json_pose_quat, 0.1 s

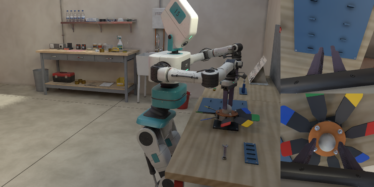R 420 -6 127, 0 0 -100, -28 -96 0, 68. L 410 400 187, 1 0 -100, -39 92 0, 22. Base. Camera 615 -1723 651, -40 88 -26, 91 42 -1
{"right": {"position": [0.420, -0.006, 0.127], "rotation": [0.000, 0.990, -0.141, -0.001], "gripper": 0.068}, "left": {"position": [0.410, 0.400, 0.187], "rotation": [0.003, -0.200, 0.980, -0.001], "gripper": 0.022}, "base": [0.000, 0.000, 0.000]}

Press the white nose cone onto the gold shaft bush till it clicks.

{"right": {"position": [0.420, -0.035, 0.162], "rotation": [0.001, 0.990, -0.141, -0.001]}}
